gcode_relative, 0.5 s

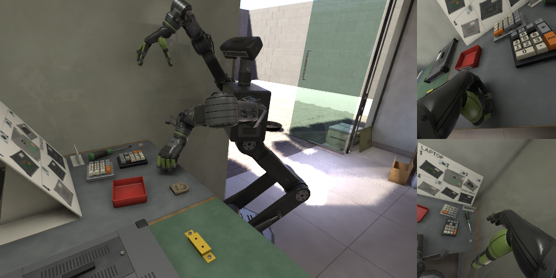R 425 113 400, 0 0 -100, 100 0 0, 96, tips 15 -12 123, 21 106 124, 4 106 125, -13 107 122, -28 104 102. L 376 276 3, -1 0 -100, -70 -71 1, 4, tips 17 -32 106, 18 -59 108, 6 -43 73, -10 -40 65, -21 -39 59. Base. Camera 331 1082 456, -13 -92 -37, -99 12 4

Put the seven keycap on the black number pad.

T2 G91 G1 X5.0 Y-0.6 Z32.5 A0.0 B0.0 C-3.4 S3.3
T2 M100 (middle) 0.0 0.1 -0.9
T2 M100 (ring) 0.0 -0.9 -0.7
T2 M100 (little) 0.3 0.0 -1.1
